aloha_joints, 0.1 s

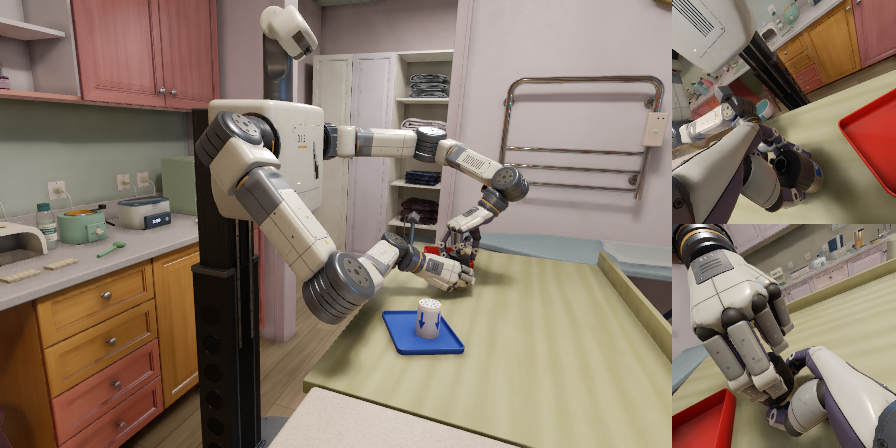R joints 47 12 -91 101 -17 -63 149, 491 176 913, 29 81 -50, 94 -34 0, 48, tips 16 15 124, 25 78 125, 7 78 125, -10 42 56, -22 42 51. L joints 91 35 -106 80 126 -92 -119, 491 178 969, 0 0 -100, 94 35 0, 52, tips 15 -11 125, 24 -79 126, 7 -79 125, -10 -40 66, -21 -39 60. Torso joints 748. Base. Camera 526 -860 1281, -34 91 -23, 93 35 3
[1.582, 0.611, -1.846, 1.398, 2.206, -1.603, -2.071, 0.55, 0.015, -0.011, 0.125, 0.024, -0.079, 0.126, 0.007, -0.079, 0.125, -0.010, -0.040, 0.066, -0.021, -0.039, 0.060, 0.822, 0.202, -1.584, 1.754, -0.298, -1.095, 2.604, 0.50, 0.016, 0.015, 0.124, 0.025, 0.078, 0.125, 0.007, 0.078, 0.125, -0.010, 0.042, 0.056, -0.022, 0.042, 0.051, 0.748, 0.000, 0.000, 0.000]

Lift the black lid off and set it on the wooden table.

[1.585, 0.700, -1.848, 1.458, 2.254, -1.447, -1.852, 0.36, 0.018, -0.053, 0.113, 0.022, -0.057, 0.121, 0.006, -0.058, 0.118, -0.010, -0.040, 0.063, -0.020, -0.039, 0.057, 0.821, 0.199, -1.586, 1.750, -0.300, -1.097, 2.605, 0.35, 0.020, 0.061, 0.107, 0.022, 0.051, 0.118, 0.005, 0.056, 0.118, -0.010, 0.042, 0.056, -0.021, 0.041, 0.051, 0.748, 0.000, 0.000, 0.000]
